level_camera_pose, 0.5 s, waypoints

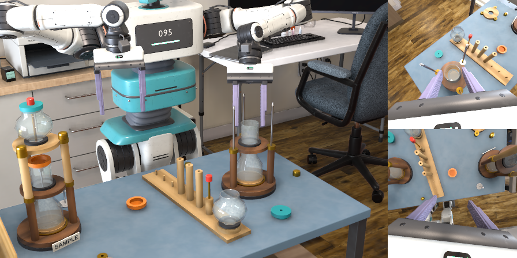R -208 520 1406, 0 100 1, -98 0 -19, 100. L 144 579 1425, -4 86 -50, -100 0 7, 62. Base. Camera 779, -1 39 92, 100 2 0
R448630602500600501402500481100 L536645606496586450400500507062 B500500500

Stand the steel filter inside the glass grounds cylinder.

R431639595500600500408500461060 L537625618496587450400500507062
